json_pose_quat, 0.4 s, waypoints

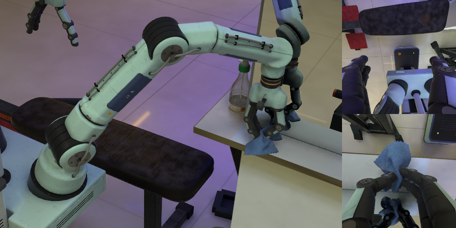R 480 -637 1029, 0 0 -100, 0 100 0, 2, tips 0 -15 176, 15 9 178, -15 10 178. L 420 130 1171, 0 0 -100, 0 -100 0, 152, tips 0 92 177, 15 -91 178, -15 -91 178. Camera -927 -1063 2059, 73 39 -56, 50 -87 5
{"right": {"position": [0.480, -0.637, 1.029], "rotation": [0.002, 0.002, 1.000, -0.001], "gripper": 0.002, "thumb": [0.000, -0.015, 0.176], "index": [0.015, 0.009, 0.178], "middle": [-0.015, 0.010, 0.178]}, "left": {"position": [0.420, 0.130, 1.171], "rotation": [0.000, -1.000, 0.000, 0.000], "gripper": 0.152, "thumb": [0.000, 0.092, 0.177], "index": [0.015, -0.091, 0.178], "middle": [-0.015, -0.091, 0.178]}}

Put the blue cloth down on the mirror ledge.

{"right": {"position": [0.480, -0.637, 1.028], "gripper": 0.070, "thumb": [0.000, -0.049, 0.176], "index": [0.015, 0.046, 0.177], "middle": [-0.015, 0.045, 0.177]}}
